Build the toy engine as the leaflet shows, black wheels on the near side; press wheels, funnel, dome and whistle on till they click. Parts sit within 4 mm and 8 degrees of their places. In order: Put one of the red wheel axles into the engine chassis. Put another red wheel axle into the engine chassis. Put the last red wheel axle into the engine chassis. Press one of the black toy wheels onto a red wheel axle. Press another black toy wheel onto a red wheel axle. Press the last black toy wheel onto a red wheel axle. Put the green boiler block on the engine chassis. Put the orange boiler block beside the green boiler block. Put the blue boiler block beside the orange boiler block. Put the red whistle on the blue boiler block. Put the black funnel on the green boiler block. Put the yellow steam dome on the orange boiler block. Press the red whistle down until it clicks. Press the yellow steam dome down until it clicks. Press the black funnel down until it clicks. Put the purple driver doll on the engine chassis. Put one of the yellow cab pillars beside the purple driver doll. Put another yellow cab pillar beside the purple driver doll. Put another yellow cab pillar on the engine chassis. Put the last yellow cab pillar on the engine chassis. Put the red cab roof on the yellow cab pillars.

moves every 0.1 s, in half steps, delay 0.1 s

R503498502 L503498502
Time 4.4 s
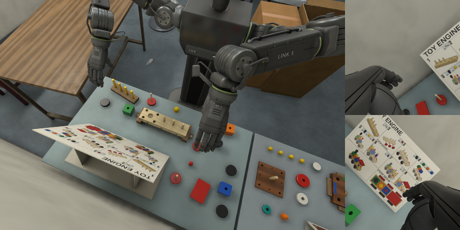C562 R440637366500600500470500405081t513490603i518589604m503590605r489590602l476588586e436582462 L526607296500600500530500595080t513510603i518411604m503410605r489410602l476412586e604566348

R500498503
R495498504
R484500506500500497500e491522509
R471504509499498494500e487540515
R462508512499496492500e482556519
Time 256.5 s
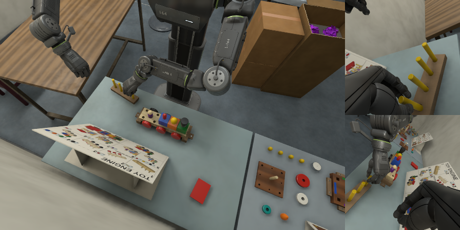C562 R417643371500600500580500440000t508539602i518540605m506537557r492534551l482533546e390588456 L459677374500600500592500539007t513473605i520454606m505452605r492466556l482467550e547618349

Lt500498500i500503499m500501500
Lt500493498i499503498m500502498r500500499
Lt501488496i499504498m499504497r500500497l501500498
L503498502t501489496i499503498
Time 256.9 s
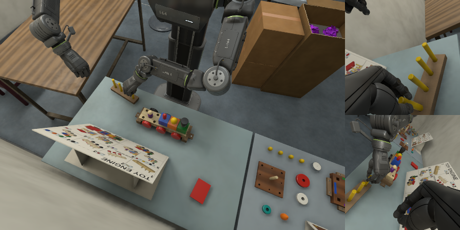C562 R417643371500600500580500440000t508539602i518540605m506537557r492534551l482533546e390588456 L459677374500600500592500539004t512471604i520456605m505452605r492466555l482467549e547618349

L503490502t501493497i499503499m500504498e493488495
L502482501t501494498m500504498r500500498l500500498
L502472501r500500498
L503466500r500500498l500500498
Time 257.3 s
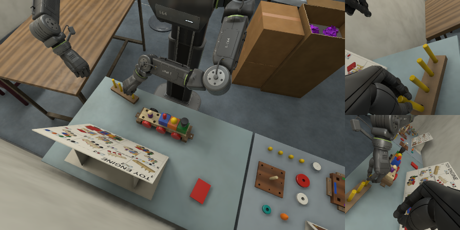C562 R417643371500600500580500440000t508539602i518540605m506537557r492534551l482533546e390588456 L459675374500600500592500539003t513471604i520456605m505452605r492466552l482467547e547616349

L509458494
L516456487t501493498m500505498r500500498l500499498
L530454472499500502500
L543458457
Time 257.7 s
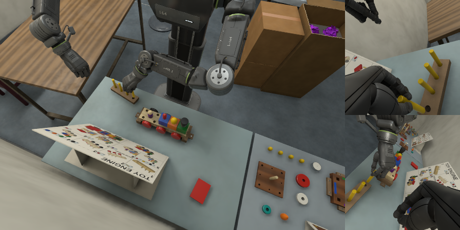C562 R417643371500600500580500440000t508539602i518540605m506537557r492534551l482533546e390588456 L460668373500600500592500539003t513471604i520456605m505452605r492466550l482466545e548613347

L555464443498500503500i499503499r500499498l500499498
L562470436t501492498e578466480
L562480436498500503500e578466484
L559486441498500503500r500499499e571468489
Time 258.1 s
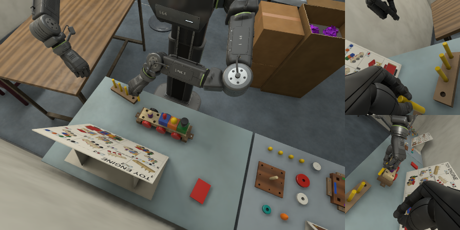C562 R417643371500600500580500440000t508539602i518540605m506537557r492534551l482533546e390588456 L471661361497600499592503539003t513470604i520456605m505452605r492465548l482465543e563606342

L550496450
L542502458499500502500
L530512472
L520516482
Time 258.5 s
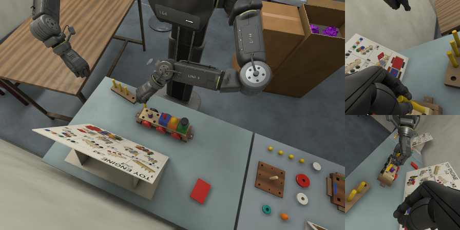C562 R417643371500600500580500440000t508539602i518540605m506537557r492534551l482533546e390588456 L478661353496600498592504539003t513470604i520456605m505452605r492465547l482465543e571603341

L510514493
hold
L504502501499500502500
hold
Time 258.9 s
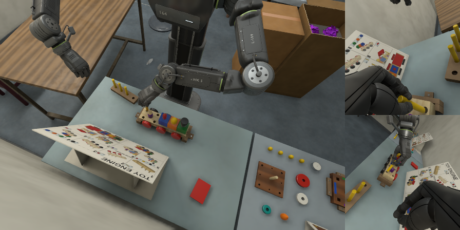C562 R417643371500600500580500440000t508539602i518540605m506537557r492534551l482533546e390588456 L479663351496600498592504539003t513470604i520456605m505452605r492465547l482465543e574604342

hold
L502498501
hold
L499500502
L499502502501500498500
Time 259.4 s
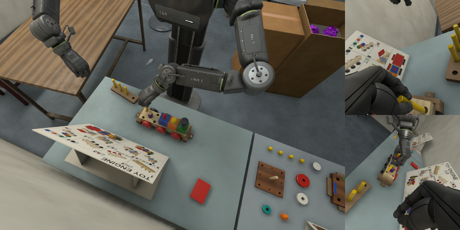C562 R417643371500600500580500440000t508539602i518540605m506537557r492534551l482533546e390588456 L479663351496600498592505539003t513470604i520456605m505452605r492465547l482465543e574604342

L498504503
L499504504
L500504503
L502506501
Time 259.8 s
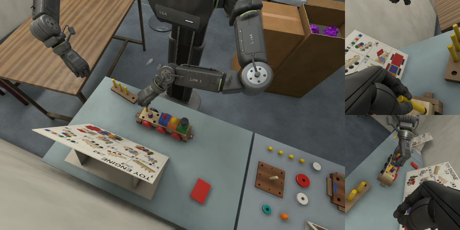C562 R417643371500600500580500440000t508539602i518540605m506537557r492534551l482533546e390588456 L478664352496600498592504539003t513470604i520456605m505452605r492465547l482465543e573604342

L502506501
L502506501
L503508502
Rt503500500 L503510502
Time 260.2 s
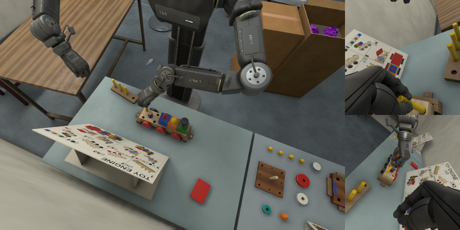C562 R417643371500600500580500440000t508539602i518540605m506537557r492534551l482533546e390588456 L478666352497600498592504539003t513470604i520456605m505452605r492465547l482465543e573605342

L503512502
L502510501
L502506501
hold
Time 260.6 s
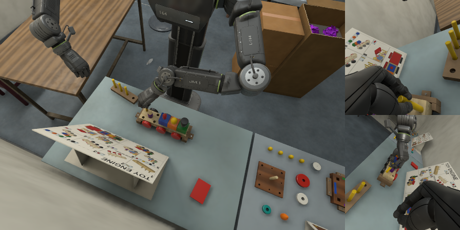C562 R417643371500600500580500440000t509539602i518540605m506537557r492534551l482533546e390588456 L478668352496600498592504539003t513470604i520456605m505452605r492465547l482465543e573606343

hold
Rt502500500 Lt500493498m500506497r499499499
hold
Lt500494498i499502499m500505498r500499500
Lt500498500i500501500m500501500r501500500
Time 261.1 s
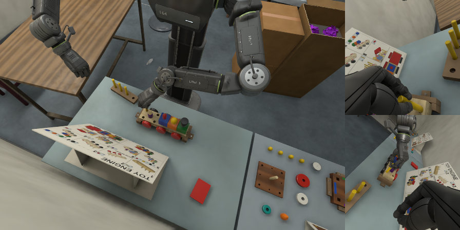C562 R417643371500600500580500440000t508539602i518540605m506537557r492534551l482533546e390588456 L478668352496600498592504539003t513470604i520457605m505452605r491464547l482465543e573607343

Lt500501500i500499500m500499500
Li500498500m500499500r500501500
Lt500502500i500498500m500498500
Lt500502500i500497500m500498500
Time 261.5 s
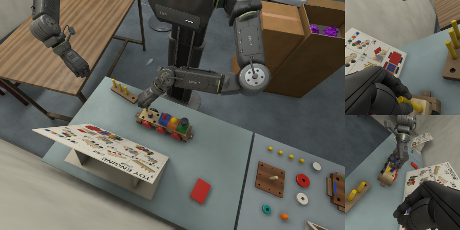C562 R417643371500600500580500440000t508539602i518540605m506537557r492534551l482533546e390588456 L478668352496600498592504539007t513472604i520455605m505451606r492464547l482465543e573607343

Lt500506500i500493500m500494500r500500501l500500501
Lt500505500i500491500r500501503
Lt500502500l500502504
Lm500499500r500501506l501503504
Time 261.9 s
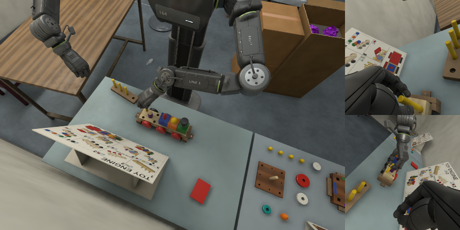C562 R417643371500600500580500440000t508539602i518540605m506537557r492534551l482533546e390588456 L478668352496600498592504539016t512477604i520449605m505446606r492465548l481465543e573607343

Lt500501500i500497500m500499500l501502505
L502486501t500501500
L502472501i500499500r500500502l500500502
L502462501r500500502l500500501
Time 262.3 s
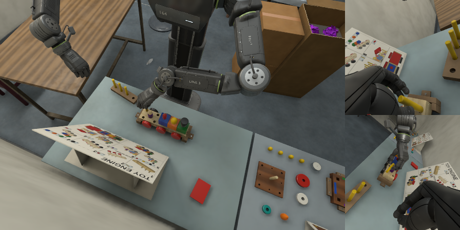C562 R417643371500600500580500440000t508539602i518540605m506537557r492534551l482533546e390588456 L478667352496600498592504539020t512477604i520444605m505444606r492466554l482468548e573606342

L499462504t500502500i500498500m500497500l500500501
L488474516500500497500
L471488534t500502500i500498500e456498496
L453500550501500498500e434510500
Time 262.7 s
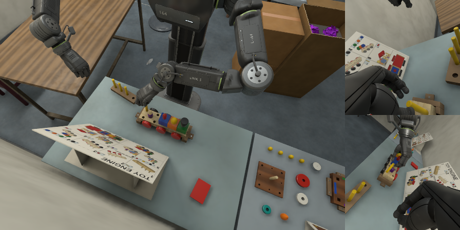C562 R417643371500600500580500440000t508539602i518540605m506537557r492534551l482533546e390588456 L478661353497600498592504539024t512479604i520443605m505442606r492466556l482468550e572603341

L440504560e421518505
L431506569501500498500e411524511
L429508572501500498500e404526518
L432510572e408524523
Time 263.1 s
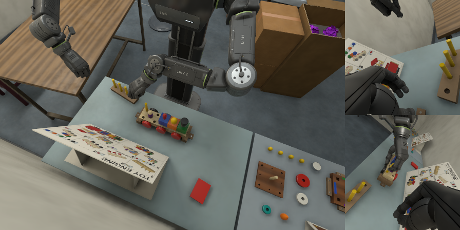C562 R417643371500600500580500440000t508539602i518540605m506537557r492534551l482533546e390588456 L466662364499600499592502539025t512480604i520442605m505441606r492466556l482468550e555607343

Rt501500500 L439512565501500498500
L449512555
L458514546
Rt502500500 L467518536502500501500
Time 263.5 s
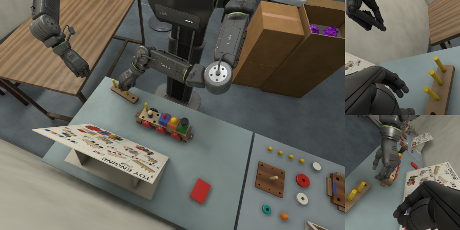C562 R417643371500600500580500440000t508539601i518539605m506537557r492534551l482533546e390588456 L455664375500600500592500539026t512480604i520442605m505441606r492466556l482468550e541611348

L477518525
L490514515
hold
hold
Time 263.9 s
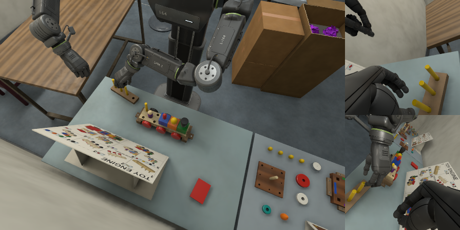C562 R417643371500600500580500440000t508538601i518539605m506537557r492534551l482533546e390588456 L451667379500600500592500539026t512480604i520442605m505441606r492466556l482467550e538614350

hold
L502512501
L502524501
L500534503
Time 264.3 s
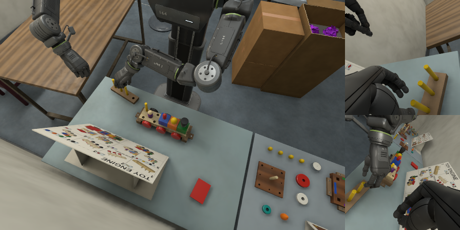C562 R417643371500600500580500440000t508538601i518539605m506537557r492534551l482533546e390588456 L450669379499600500592500539026t512480604i520442605m505441606r492466556l482468550e538615351

L502536501
L502532501
L502526501
L503516502
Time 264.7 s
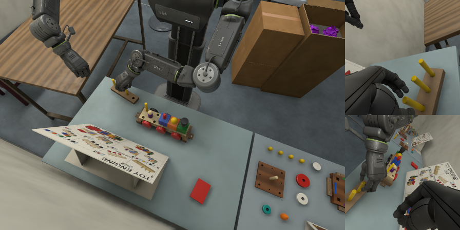C562 R417643371500600500580500440000t508538601i518539605m506537557r492534551l482533546e390588456 L450675379500600500592500539026t512480604i520442605m505441606r492466556l482467550e538617352

L502506501498500499500
Le494492498
Lt500497500i500503500m500504500
Lt500494500i500505500m500506500
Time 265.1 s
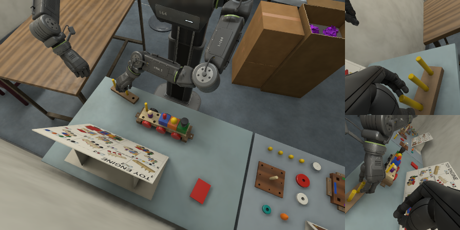C562 R417643371500600500580500440000t508538601i518539605m506537557r492534551l482533546e390588456 L450677379500600500592500539025t512480604i520442605m505441606r492466556l482467550e538618353

Li500505500
Lt500495500i500505500m500506500
Lt500496500i500505500m500506500
Lt500496500i500505500m500506500
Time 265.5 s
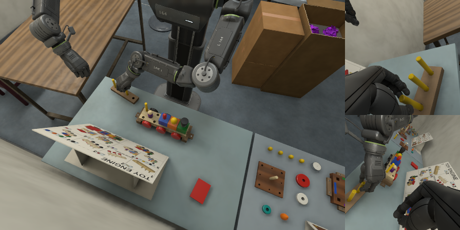C562 R417643371500600500580500440000t508538601i518539605m506537557r492534551l482533546e390588456 L450676379500600500592500539013t512474605i520448605m505448606r492466556l482467550e537617352

Lt500496500i500506500m500506500
Lt500495500i500506500m500506500
Lt500499499i500502499m500502499
Lt501494498i499502499m500502498r500500499
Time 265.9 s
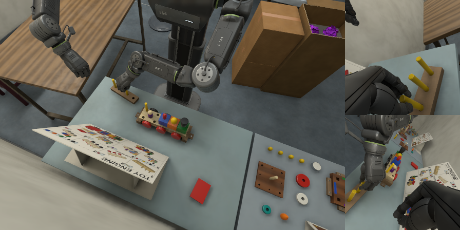C562 R417643371500600500580500440000t508538601i518539605m506537557r492534551l482533546e390588456 L450676379500600500592500539005t512472605i521453606m505454606r492466556l482467550e537617352

Lt501489496i498504498m500504497r500500497l500500498
Lt501486495i498505498m499505497l501500498
Lt501488496i499506498
L503492502i499507497m499506497r500500498l501499498
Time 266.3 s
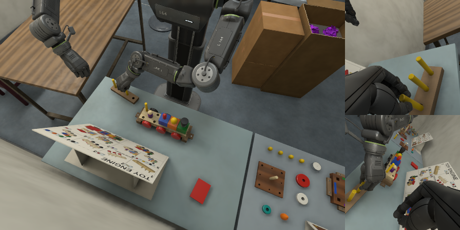C562 R417643371500600500580500440000t508538601i518539605m506537557r492534551l482533546e390588456 L450676379500600500592500539004t513470604i520452606m505454605r492466553l482467548e537617352

L503482502r500500498
L503472500m500504498r500500498l500500498
L504464498i498508497m500502499r500500498l500500498
L509460491500498500500
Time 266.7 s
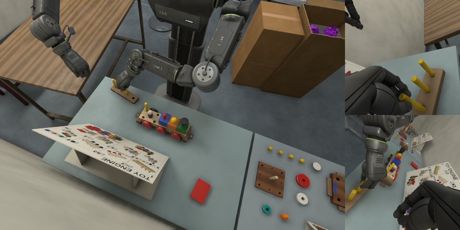C562 R417643371500600500580500440000t508538601i518539605m506537557r492534551l482533546e390588456 L450673379500600500592500539002t513469604i520452605m505457604r492466551l483467546e537616352

L516456482500496500500m501501500r500500498l500500498
L529458462499492502500
L542462444500488503500e548472470
L555468426498484503500r499499498l500499499
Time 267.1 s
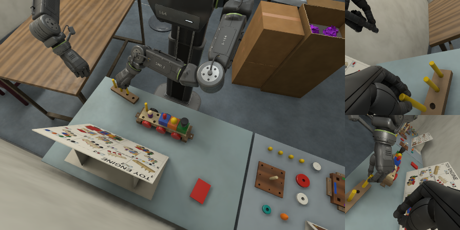C562 R417643371500600500580500440000t508538601i518539605m506537557r492534551l482533546e390588456 L453666375500600500591501542002t513469604i520452605m505456604r492466549l482467544e540613349

L563474415498484503500
L565478411498482503500
L564482413499482502500
L558488418499482502500e568480487
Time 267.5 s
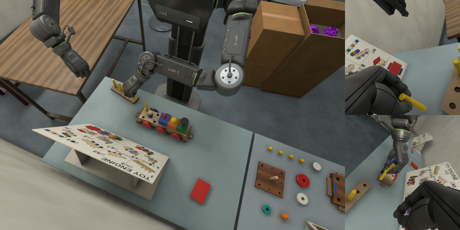C562 R417643371500600500580500440000t508538601i518539605m506537557r492534551l482533546e390588456 L464661360497600498586503551002t513469604i521452605m505457604r491465547l482466543e553609344

L552494427499486502500e560482491
L544500438498488503500e551486494
L539504449499490502500
L530512465497492500500
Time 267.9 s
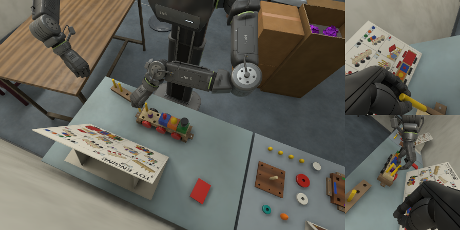C562 R417643371500600500580500440000t508538601i518539605m506537557r492534551l482533546e390588456 L473661346496600498581505559002t513469604i521452605m505457604r491465547l482466543e567605342

Rt503501501 L522516476497494500500
L513514489
L505506496500498500500
Rt502500500
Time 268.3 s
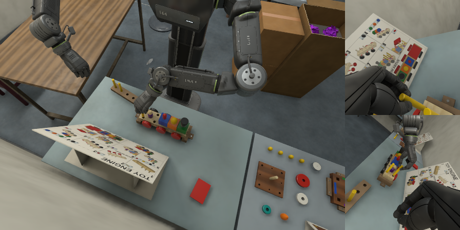C562 R417643371500600500580500440000t508539602i518540605m506537557r492534551l482533546e390588456 L476663342496600497579505561002t513469604i521452605m505457604r491465547l482466543e569606342

Rm500500501r500500501 Lt500490497i498509497m499500500r500499499l500499499
Rl500500501
hold
hold
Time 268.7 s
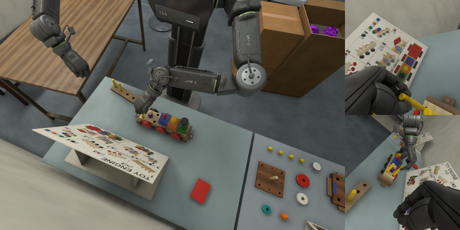C562 R417643371500600500580500440000t508539602i518540605m506537558r492534551l482533547e390588456 L475663342496600497579505561002t512468604i521452606m504456605r491465547l482465542e569606342

Rr500501500 L503504500
Rm500500499l500500499 L503508500500500503500
Rr500500499 L503508500
L504506501
